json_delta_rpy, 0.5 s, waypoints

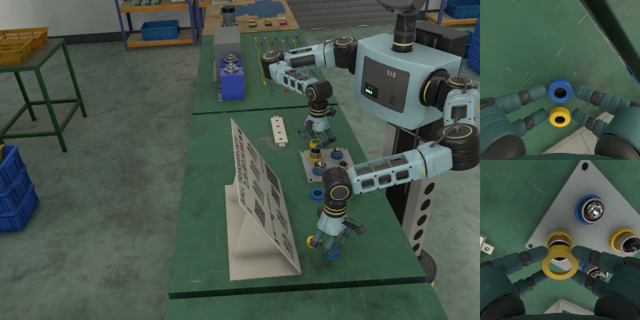R 303 -105 60, 0 0 -100, -16 99 0, 27, tips 19 -22 108, 19 22 108, -19 22 109, -19 -23 109. L 558 286 23, 0 0 -100, 96 28 0, 32, tips 19 24 109, 19 -24 109, -19 -24 109, -19 24 109. Base. Camera 1149 907 889, -38 -74 -56, -87 50 -6

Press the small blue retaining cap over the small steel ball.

{"right": {"position": {"x": 0.1, "y": -1.6, "z": -0.4}, "grip": 0.11, "thumb": {"thumb_x": -0.1, "thumb_y": 7.9, "thumb_z": -4.2}, "index": {"index_x": 0.0, "index_y": -13.0, "index_z": -7.8}, "middle": {"middle_x": 0.0, "middle_y": -12.8, "middle_z": -7.4}, "ring": {"ring_x": 0.0, "ring_y": 14.0, "ring_z": -9.0}}, "left": {"position": {"x": -0.2, "y": -1.2, "z": -2.0}, "rotation": {"roll": 0.1, "pitch": -0.1, "yaw": 0.2}, "thumb": {"thumb_x": 0.0, "thumb_y": 0.4, "thumb_z": 0.6}, "index": {"index_x": 0.0, "index_y": 0.3, "index_z": -0.1}, "middle": {"middle_x": 0.0, "middle_y": -0.1, "middle_z": 0.0}, "ring": {"ring_x": 0.0, "ring_y": 0.1, "ring_z": 0.0}}, "base": {"forward": 0.1, "left": 0.1, "turn_left": 0.0}}
